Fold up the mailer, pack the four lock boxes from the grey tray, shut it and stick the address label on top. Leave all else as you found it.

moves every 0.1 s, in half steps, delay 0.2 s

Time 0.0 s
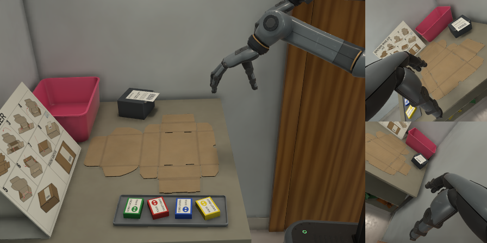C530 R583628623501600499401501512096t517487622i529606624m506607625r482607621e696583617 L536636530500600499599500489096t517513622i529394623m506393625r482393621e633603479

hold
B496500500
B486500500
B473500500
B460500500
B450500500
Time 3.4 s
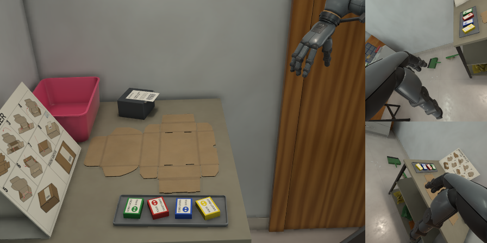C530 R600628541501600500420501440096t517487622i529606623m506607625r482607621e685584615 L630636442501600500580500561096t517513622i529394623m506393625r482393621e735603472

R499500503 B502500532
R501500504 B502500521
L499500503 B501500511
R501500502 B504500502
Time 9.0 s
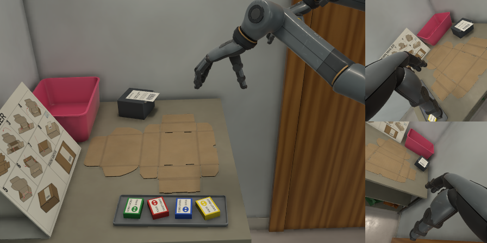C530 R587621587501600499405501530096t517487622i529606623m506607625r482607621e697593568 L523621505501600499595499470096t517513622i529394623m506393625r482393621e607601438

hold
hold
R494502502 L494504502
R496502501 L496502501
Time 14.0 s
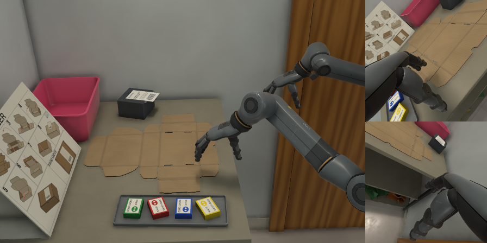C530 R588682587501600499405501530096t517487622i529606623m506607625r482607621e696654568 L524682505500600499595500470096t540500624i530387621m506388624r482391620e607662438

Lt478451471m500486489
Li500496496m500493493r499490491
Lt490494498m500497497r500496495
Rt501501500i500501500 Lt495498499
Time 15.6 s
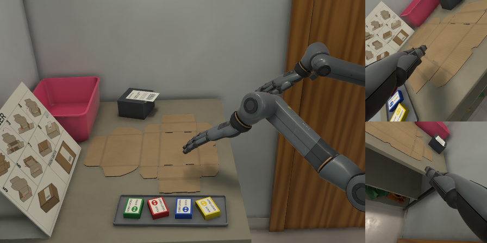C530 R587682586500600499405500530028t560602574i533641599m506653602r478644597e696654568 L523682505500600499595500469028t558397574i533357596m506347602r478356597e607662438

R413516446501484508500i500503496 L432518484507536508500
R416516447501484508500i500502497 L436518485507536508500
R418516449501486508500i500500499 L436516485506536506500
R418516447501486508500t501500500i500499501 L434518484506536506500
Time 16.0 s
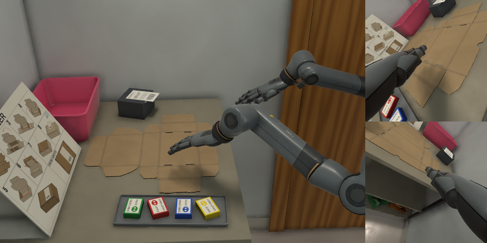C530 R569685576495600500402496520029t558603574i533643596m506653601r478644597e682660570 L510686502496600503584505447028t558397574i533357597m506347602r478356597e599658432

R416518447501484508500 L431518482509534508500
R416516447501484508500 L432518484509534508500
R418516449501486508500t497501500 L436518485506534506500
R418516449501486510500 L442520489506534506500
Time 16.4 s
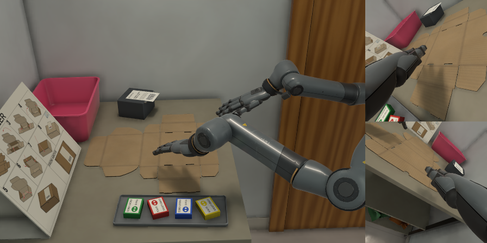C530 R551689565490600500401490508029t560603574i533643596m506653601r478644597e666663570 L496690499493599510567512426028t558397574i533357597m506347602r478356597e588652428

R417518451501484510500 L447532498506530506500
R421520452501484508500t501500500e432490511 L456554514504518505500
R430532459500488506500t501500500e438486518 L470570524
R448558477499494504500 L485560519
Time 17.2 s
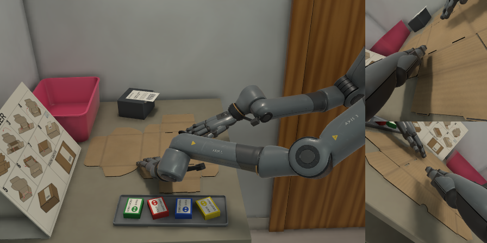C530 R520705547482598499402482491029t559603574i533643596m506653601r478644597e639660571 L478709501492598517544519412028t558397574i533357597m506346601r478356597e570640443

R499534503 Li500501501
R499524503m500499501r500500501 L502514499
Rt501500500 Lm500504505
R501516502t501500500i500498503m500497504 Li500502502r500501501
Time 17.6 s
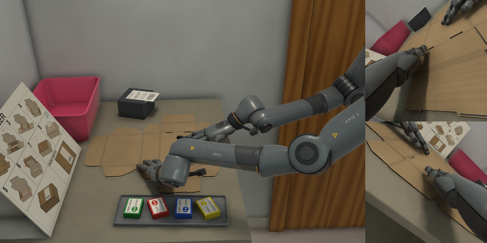C530 R520711547479598498403478491030t558603574i534644595m506656598r478645595e640660570 L478710501490598519544521413030t558397574i534356595m506344598r478355596e570640444

Rm500495505r500499501 Li500503503m500505506
R507512502t501500500m500495506 L508512498494500496500m500506507
R525510505499498492500i500496504m500494507 L528512497494498496500i500503503r500501502
R549508507501494491500i499495505m500495506r500498502 L556512497494496496500i500503503m500507507
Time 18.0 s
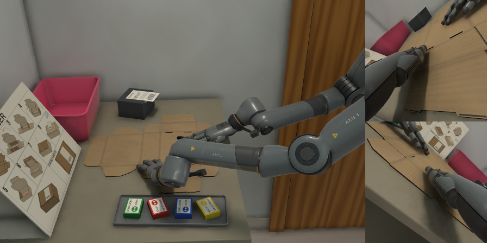C530 R520711547477597498403477491031t559603574i534645594m506656597r478646595e640660569 L478710501490598519544522413030t558397574i533356595m506344598r478355596e570640444

R572508508502494493500t498501500i499496504m500494507r500497503 L583512496494496496500i500503504m500507508r500502502
R585510508500494494500m500493508r500496504 L597512494494496496500i500502503m500508509r500504504
R587512508500494494500 L601512495494496496500i500502503m500507508
R585512508499494492500t501500500i500497503m500493508r500497503 L597514496494496496500i500503504m500508509r500502502
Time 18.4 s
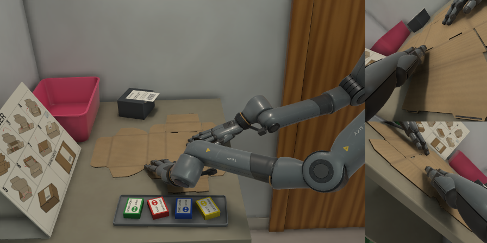C530 R531710548478597497403478487030t559603574i533643595m506655598r478645596e652662574 L490710501489598519547522415029t558397574i533357596m506345599r478355596e584650432

R585512508501496491500t501500500i500497503m500493508r500497504 L596514496494496496500
R578512508502496493500t499500500i500497504m500492509 L589514496m500508509
R563514507500496494500 L573514498494498494500i500502502
R545514504499496492500t499500500i500497504 L552514498m500509509r500501501
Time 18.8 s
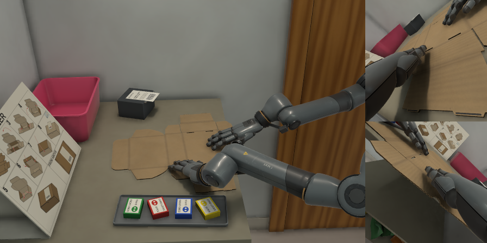C530 R546710549478598497404478484029t560603574i533643596m506654599r478644597e665661577 L507710500488598518550522417029t558397574i533357596m506346600r478356597e597655425

R525514505i500497503m500492508r500498502 L528514497
L512514498i500502502m500509509
Rm500492509
Ri500498502 Lm500509510
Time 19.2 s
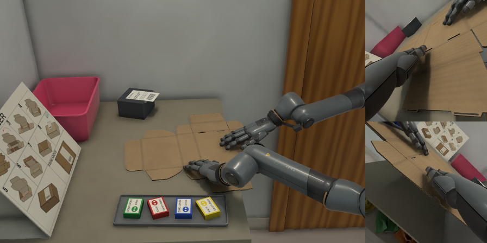C530 R555710549478597496404477481028t558603574i533642597m506654601r478644598e674659579 L518710500488598518552522418028t558397574i533357597m506346600r478356597e607658421

R505508503m500492509r500499501 L506506498
R504486505501498491500 L506484498m500510510
R513470508502496493500 L498468492494500496500
R539478509500496500500i500501500r500501499 L472474471497498499500i500499499m500507507r500499500
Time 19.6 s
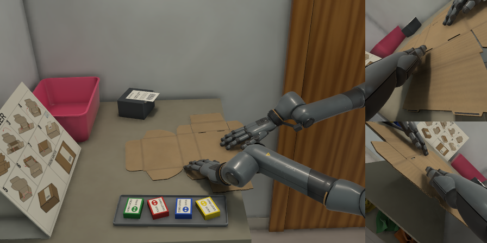C530 R555709550479598496404479481027t558603574i533641598m506652603r478643598e674658580 L518708500489598518552521417026t558397574i533359598m506349604r478357598e607657421

R565498506498498507500i500502498m500501499 L447490452m500501501r500499499e468484487
R587516508497500509500m500505494 L438500444502500499500m500494494
R585522510499500509500m500506493r500501499 L435500443503500501500i500499499m500492492r500499498
R551520507499500504500i500499500m500505495 L436500445503498501500r500499498
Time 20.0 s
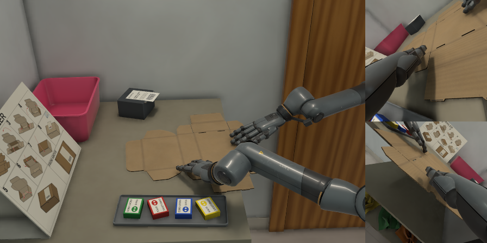C530 R565707551476597495405475479025t558603574i533642598m506647608r478644598e682655582 L510705493489598517553520417024t558397574i533358597m506355609r478356598e603656419

R514516504i500499500m500503497 L439506442503498501500
R496518499i500503496 L447518433505498503500
R496524499i501504494 L462524434506500504500
R496524499i501505493 L483514459
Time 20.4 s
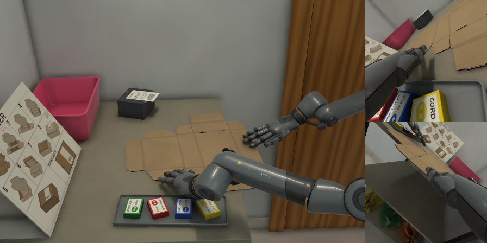C530 R574710552473596494406472480026t558603574i533638602m506653602r478644597e694651579 L497706480488597519553523418028t558397574i533357596m506348602r478359601e594651417

R497520499i501504494 L496502489
Ri500503495m500499501
R498504501i500499500 L497502511501500502500
R498502501m500498502 L490506541503500503500
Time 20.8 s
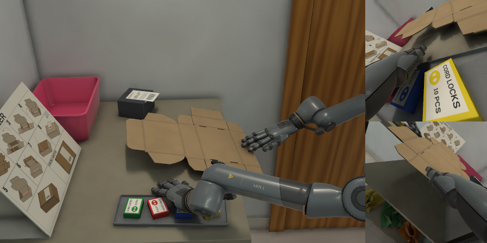C530 R573715552473596494406472480028t558603574i533641599m506654600r478644597e692653578 L493709473486597521553525419028t558397574i533357596m506348602r478359601e592649415

L486508568505500503500
Ri501504495m500498502 L483508579505500503500
R499490503501500497500m500498502 L483508579508500506500
R493456504503500491500m500498503 L484502574514500510500
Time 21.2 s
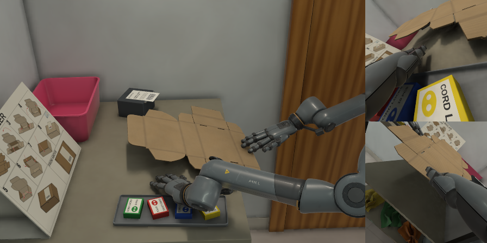C530 R573715552473596494406472480026t558603574i533638602m506654600r478644597e692653578 L490710485484596525552529420028t558397574i533357596m506348602r478359601e589650423

R477436507501500485500m500498503 L488498561516500512500
R445450511501500489500m500500501 L494498533511498509500
R418472514502500493500m500501499 L499500509505498503500
R409484512 L500502500
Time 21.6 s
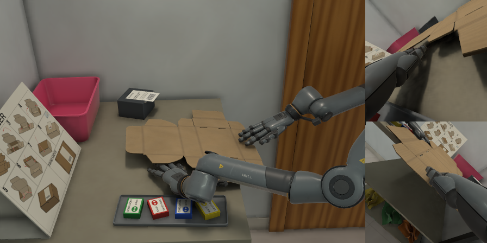C530 R570706553479598495404479479026t558603574i533640600m506652603r478644597e689652583 L488710498478592533550539423028t558397574i533357597m506348602r478359601e587652430

R411486512501500497500i500499500
R421492511501500497500i500503496m500500499
R438502510501500496500m500500499
R466522505501500496500m500499500
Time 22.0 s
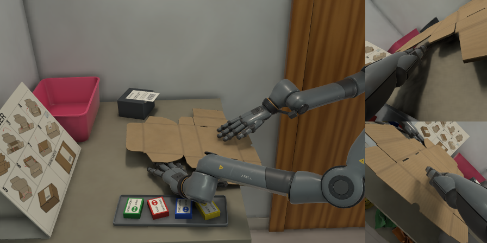C530 R550703556483598497404482479025t558603574i533638602m506651604r478644597e670655588 L488711498478591534550540424028t558397574i533357597m506348602r478359601e587652431

R489536504501500496500m500502498
R504542501i500499500m500503496 Li500500499
R509544503i500503496m500503497
R511548503501502496500m500502497 Li500499498
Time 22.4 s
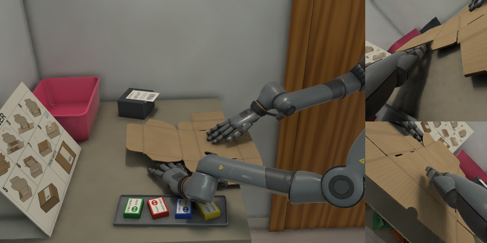C530 R544708557485599497404484479027t558603574i533640600m506653602r478644597e660656588 L488711498478592534551540424027t558397574i533358598m506348602r478359601e587652431

R514552504i500501497 L499496503500502500500
R511544503i500499500m500499501 L498490507497506499500i500499499
Ri500497503m500498502 L498480513497510497500
Ri499496504m500497503 L500462515492512496500
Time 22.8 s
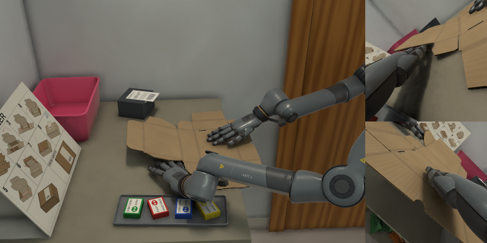C530 R545711557480598496404479480032t558603574i534646593m506658595r478648593e662657586 L488710498478592533550540423027t558397574i533359597m506348602r478359601e587652431

Ri499495504m500496503r501496505 L504456511490512495500
Rr501495506 L502472508
L500490506i500497496
R509528503i499493507m500491509 L498498507i500496496
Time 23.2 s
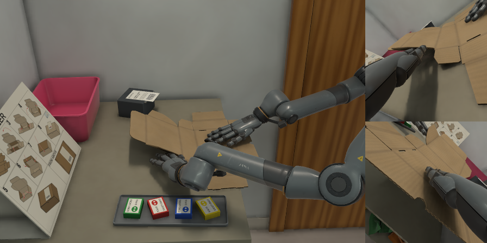C530 R544712558479598496404478480034t558603574i534647590m506659593r478649591e663657585 L489703500483594530545534417026t558397574i533360599m506348602r478359601e584650429

Ri499490510m500488513
Ri499492510m500490512r501493509
Ri499492510m500490512r501492510 Li501495494
Ri499492510m500490512r501491510
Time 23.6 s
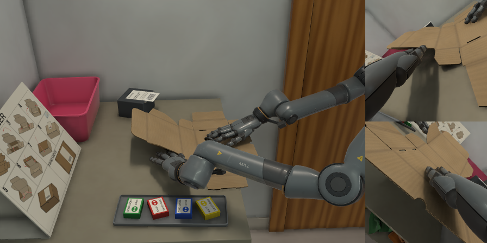C530 R544712557479598496404479480032t558603574i534646590m506658593r478648592e663658585 L489702500484594530545534417027t558397574i533359598m506348602r478359601e584649429

R512532505i499491511m500490513r501490511 L499498509497502503500
R514538504m500489513r501490511 L500494515492506515500i501496494
R516544503i499491511m500489514r501490511 L502488520488510521500
Rm500488514 L507480523487512513500
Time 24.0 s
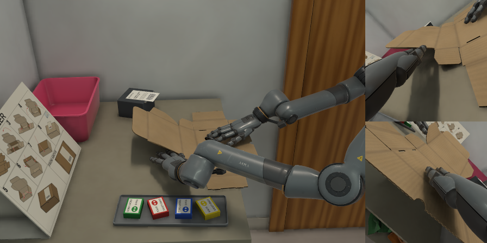C530 R544712558478598496404478480032t558603574i534645592m506657595r478647593e663658585 L489702500482594529543534417028t559397574i533357596m506348602r478359601e584649429

Ri499489512m500488515r501489512 L507468521489514499500t498499500
R513542502m500487515 L506456519491516484500
Ri499489512m500486515r501488512 L505454515491516480500
Ri498489513m500487514r501488513 L501468510496508487500t496498500i500498497
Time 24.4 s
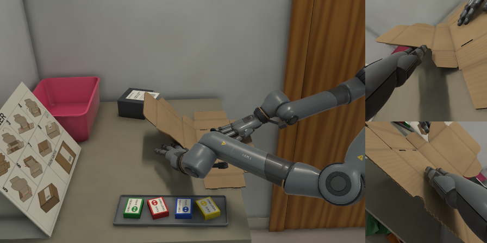C530 R544712558477597496405476481032t558603574i534645592m506657596r478646594e663658584 L490697503480595524534529411029t560398574i534356594m506348602r478359601e583648428

R516542497i498488513m500486515r501487513 L500484506498502494500t494498500i500498498
Ri499489512 L497492505t493497500
Rm500486515r501487513
Ri498488512m500485516 Lt490496500i500498498
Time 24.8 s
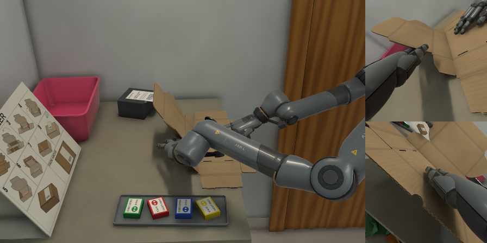C530 R544711558476597496405476481031t558603574i534645594m506656598r478645596e663658584 L492692503489597521531524408030t563399574i533356595m506347602r478359601e578645428

Ri498488513m500484516 Lt492497500i500499499
Ri498487513m500483517 Lt492498500
Rr501487513 Lt492498500i500498498
Rm500483517 Lt492498500
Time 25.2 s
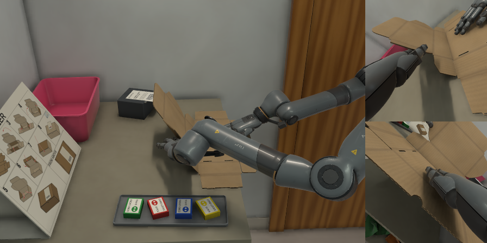C530 R544711558476597496405476481030t558603574i533644595m506655599r478644597e663658584 L492692504489597521531524408029t561398573i533356595m506348602r478359601e578645428

Rm500482517 L499486511497510497500t489497500
L502472518491522492500i500500499
Rr501488511 L518466522489526485500i500499499
Rm500482516 L538470521493524477500
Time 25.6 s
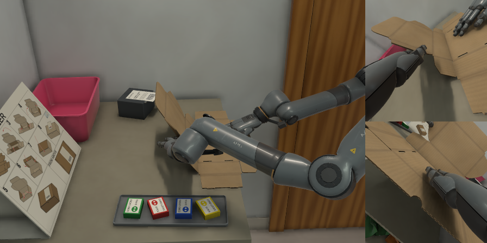C530 R543711558475597496405475481029t558603574i533643596m506654600r478644598e663658584 L492689504493598519525520405028t558397573i533358597m506348602r478359601e575642429

R520548498r501489510 L552482519495518470500t492498501i500497496
Rm500482516 L555496514495510466500t494498501
L552508506497506463500t497499501i500497496
Rm500482517 L545514504496504461500t497498500i500498496
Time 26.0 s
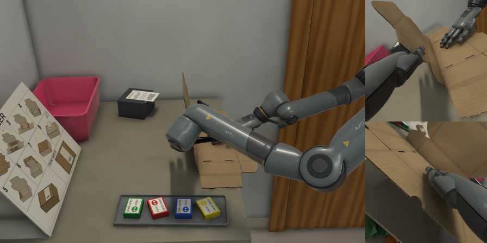C530 R543711558475597496405475482029t558603574i533642597m506654600r478643598e664658584 L501685506511598515516513402027t553396574i533357597m506347602r478359601e572640430

Rm500481517r501490509 L541516504496504461500i500499498
R518550498 L536518501494506462500t499499500i500502501
Rr501491509 L538518500493506466500i500501500
Rr501490509 L544520500493506471500t502500500i500502502
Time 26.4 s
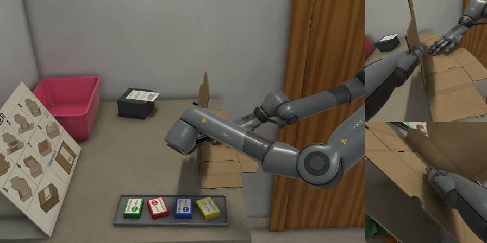C530 R543711558475597496405475481029t558603574i533643597m506654600r478643598e664658584 L512687507537592514517508402028t554395574i534354591m506348602r478359601e571639432

L547524502493506477500t500500499i499504504
Rm500480518r501491509 L543526503494506483500t501500499i499505507
L536532501494504489500t496499500
L528538502i499506508
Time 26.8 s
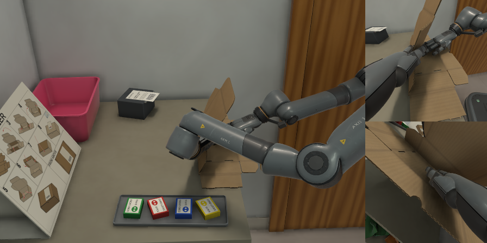C530 R543711558475597496405475481029t558603574i533642597m506654600r478643598e663658584 L522689507554584510515502401031t559397574i534352588m506347602r478359601e572640434

L523544499t498499500i499506509
Rm500479518r501492509 L517552494t497499500i499507510
L518560492m500504505
Ri499489510r501492508 L520566489t495498500i499509511m500505506r500499499
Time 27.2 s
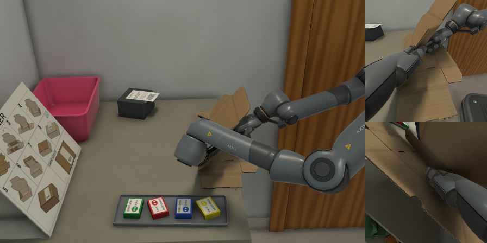C530 R544711558476597496405475481029t558603574i533643597m506654600r478644598e663658584 L527695506554583513516505401034t561398574i534351588m506342595r478356597e576644432

Rm500479519r501490510 L520562491484506490500t494498500i499510513m500505507r500501500
R516550499 Li498511515m500507510r500502502
Rm500478519r501491508 L513544494t494497499i498513516m500510513
Li498514518r501505506
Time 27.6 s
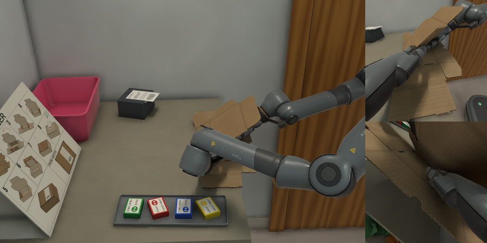C530 R544711558476597496405475482028t558603574i533642597m506654600r478644598e663658584 L528699506552584517516510402037t560398574i534350586m506338589r477350589e578646431

L511540496i498516519m500512516r501506507
Rr501493507 L504524499t493497500i498516519m500514517r501506507
L490504503i498518520m500515518r501507507
L480488502477504486500t494498500i498518520m500515517
